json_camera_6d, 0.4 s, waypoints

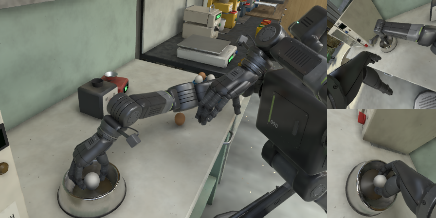R -200 197 755, -7 86 51, -86 20 -47, 38, tips 15 19 125, 24 71 126, 6 71 125, -10 43 57, -22 41 52. L 149 12 730, -8 86 51, 94 -11 33, 96, tips 15 12 123, 21 -106 124, 4 -106 125, -13 -107 122, -28 -104 102. Camera 613, 8 -86 -51
{"right": {"position": [-0.200, 0.197, 0.755], "rotation": [0.502, 0.471, -0.726, -0.862, 0.200, -0.467], "gripper": 0.038, "thumb": [0.015, 0.019, 0.125], "index": [0.024, 0.071, 0.126], "middle": [0.006, 0.071, 0.125], "ring": [-0.010, 0.043, 0.057], "little": [-0.022, 0.041, 0.052]}, "left": {"position": [0.149, 0.012, 0.730], "rotation": [-0.341, -0.502, 0.795, 0.937, -0.114, 0.330], "gripper": 0.096, "thumb": [0.015, 0.012, 0.123], "index": [0.021, -0.106, 0.124], "middle": [0.004, -0.106, 0.125], "ring": [-0.013, -0.107, 0.122], "little": [-0.028, -0.104, 0.102]}}

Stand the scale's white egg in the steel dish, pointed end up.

{"right": {"position": [-0.200, 0.191, 0.752], "rotation": [0.502, 0.471, -0.725, -0.862, 0.200, -0.466], "gripper": 0.048, "thumb": [0.015, 0.013, 0.125], "index": [0.024, 0.079, 0.126], "middle": [0.006, 0.078, 0.125], "ring": [-0.010, 0.042, 0.059], "little": [-0.021, 0.041, 0.053]}, "left": {"position": [0.149, 0.012, 0.730], "rotation": [-0.341, -0.502, 0.795, 0.937, -0.113, 0.330], "gripper": 0.096, "thumb": [0.015, 0.012, 0.123], "index": [0.021, -0.106, 0.124], "middle": [0.004, -0.106, 0.125], "ring": [-0.013, -0.107, 0.122], "little": [-0.028, -0.104, 0.102]}}
